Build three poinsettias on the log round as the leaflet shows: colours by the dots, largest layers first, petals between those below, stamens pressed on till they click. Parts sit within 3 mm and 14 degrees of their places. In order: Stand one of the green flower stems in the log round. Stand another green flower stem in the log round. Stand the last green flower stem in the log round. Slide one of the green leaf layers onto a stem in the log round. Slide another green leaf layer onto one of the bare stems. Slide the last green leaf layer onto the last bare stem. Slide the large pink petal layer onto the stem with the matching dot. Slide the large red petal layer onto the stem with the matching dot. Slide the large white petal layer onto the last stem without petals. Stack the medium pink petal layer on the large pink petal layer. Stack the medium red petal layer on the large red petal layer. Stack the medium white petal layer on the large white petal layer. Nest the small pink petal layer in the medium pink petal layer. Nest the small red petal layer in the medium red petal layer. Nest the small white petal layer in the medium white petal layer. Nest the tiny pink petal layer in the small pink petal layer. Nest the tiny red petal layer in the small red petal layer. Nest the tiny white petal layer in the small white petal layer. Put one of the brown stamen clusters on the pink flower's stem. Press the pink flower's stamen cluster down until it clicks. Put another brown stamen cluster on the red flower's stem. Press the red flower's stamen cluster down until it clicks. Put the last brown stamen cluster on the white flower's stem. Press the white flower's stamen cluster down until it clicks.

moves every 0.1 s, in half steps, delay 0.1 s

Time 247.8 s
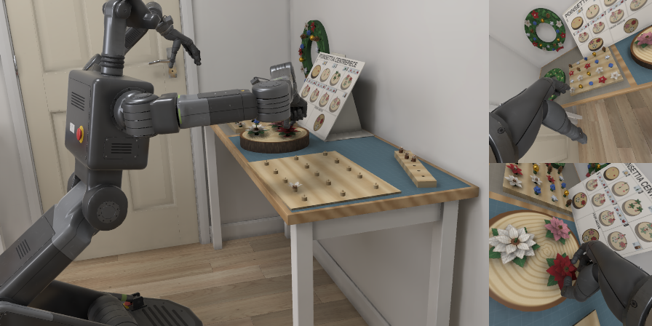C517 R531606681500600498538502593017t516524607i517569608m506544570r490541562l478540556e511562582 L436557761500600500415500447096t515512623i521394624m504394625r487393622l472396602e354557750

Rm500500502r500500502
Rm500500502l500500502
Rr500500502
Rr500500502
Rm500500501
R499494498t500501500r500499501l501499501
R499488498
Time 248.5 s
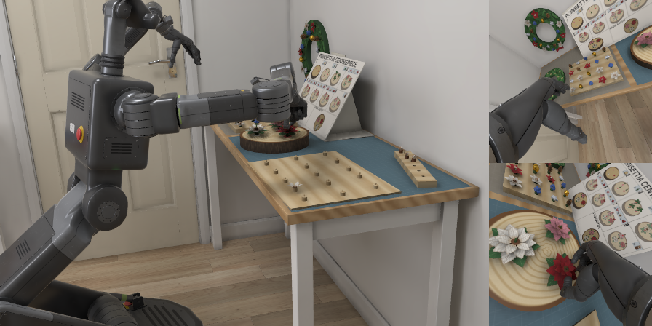C517 R531606681500600498538502593018t517524607i517570608m506543574r490541565l478540558e511562582 L436557761500600500415500447096t515512623i521394624m504394625r487393622l472396602e354557750

R499480494
R498472488
R500476466500502500500t500499500i500501500
R498488435500506500500
R497502403500510500500e499498411
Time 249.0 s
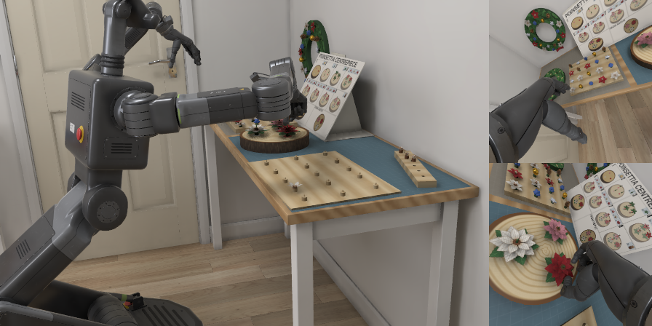C517 R531602678501600497539502592017t517524607i517570608m506543574r490540566l479539559e511561580 L436557761500600499415500447096t515512623i521394624m504394625r487393622l472396602e354557750

R496508388500512500500e493500392
R495508384501514502500e486502387
R494510382501514502500
R494510382501516502500
R494510382500516500500
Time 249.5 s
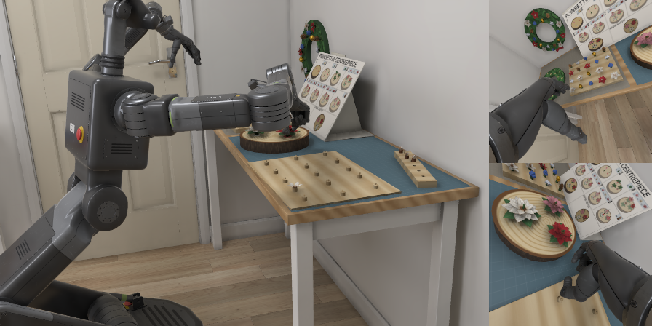C517 R529604648500600499549501587018t517524607i517571608m506543574r490540566l479539559e508562550 L436557760500600499415500447096t515512623i521394624m504394625r487393622l472396602e354557750

R496510381500516500500
R496510381500516500500
R496510381500516500500
R494510382498516501500
R494510382499516503500
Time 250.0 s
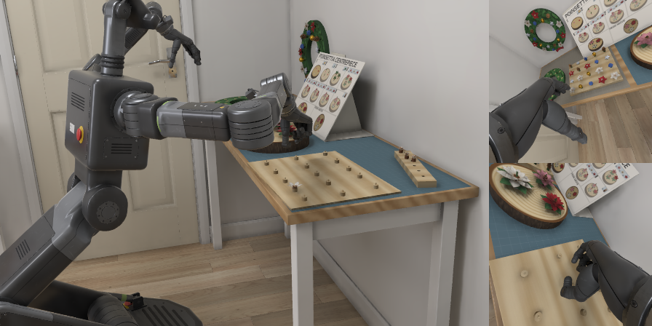C517 R529607623501600499560500580018t517524607i517571608m506543574r490540566l479539559e498564529 L436557760500600500415500447096t515512623i521394624m504394625r487393622l472396602e354557750

R495510384501516502500
R495510384500516500500
R494510385500516500500
R493510383500516500500
R495508384500514500500
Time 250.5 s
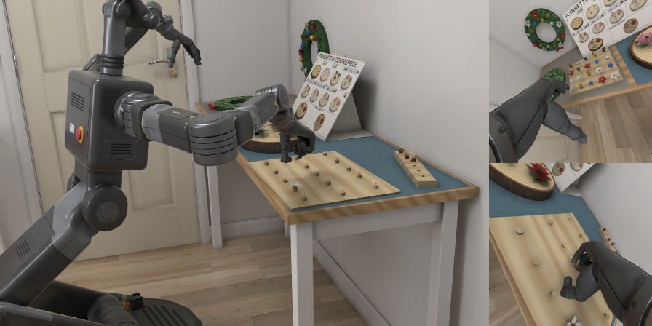C517 R527610593500600500571500570018t517524607i517571608m506543574r490540566l479539559e474566506 L436557760500600500415500447096t515512623i521394624m504394625r487393622l472396602e354557750

R495508387500512500500e406508449
R496508397500512500500
R497506420501510502500
R497504445
R499502469
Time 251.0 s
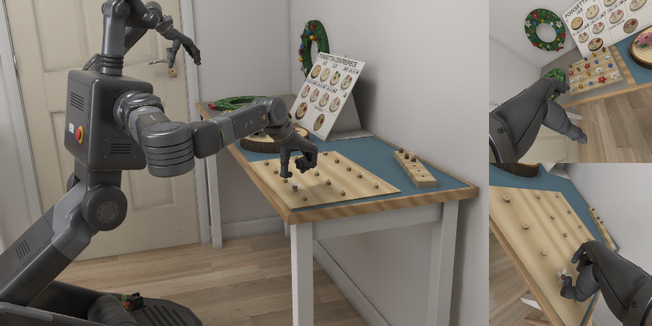C517 R526612570500600500577500564018t517524607i517571608m506543574r490540566l479539559e455567497 L436556760500600500415500447096t515512623i521394624m504394625r487393622l472396602e354557750

hold
hold
R500498500
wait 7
R499498503
hold
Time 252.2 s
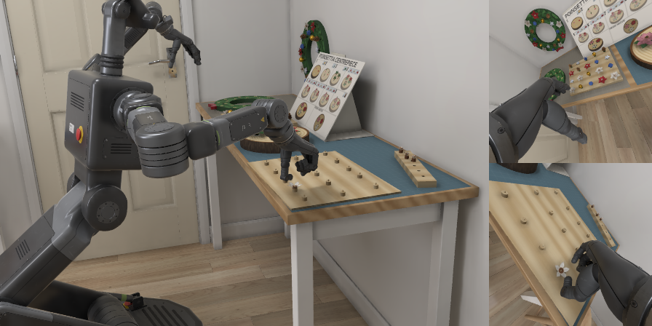C517 R526612569500600500577500564018t517524607i517571608m506543574r490540566l479539559e454567497 L436556760500600500415500447096t515512623i521394624m504394625r487393622l472396602e354557750

hold
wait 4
R500506500
R498514501
R498522501
R498524501
